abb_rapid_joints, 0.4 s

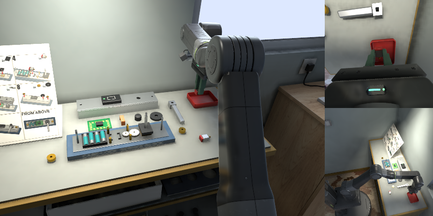R joints 11 53 40 0 88 -101, 707 -186 82, -1 1 -100, 100 0 -1, 21. Torso joints 333. Base. Camera -51 255 587, 76 -29 -58, -31 -95 7
MoveAbsJ [10.6,52.8,39.7,0.3,87.7,-100.5], vmax, fine, tool0;
g_MoveTo 21.0;
Set_torso [333.3];
Set_base [0.0,0.0,0.0];

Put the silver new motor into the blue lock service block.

MoveAbsJ [13.3,57.3,33.4,0.1,89.3,-103.2], vmax, fine, tool0;
g_MoveTo 0.0;
Set_base [0.0,0.2,0.0];
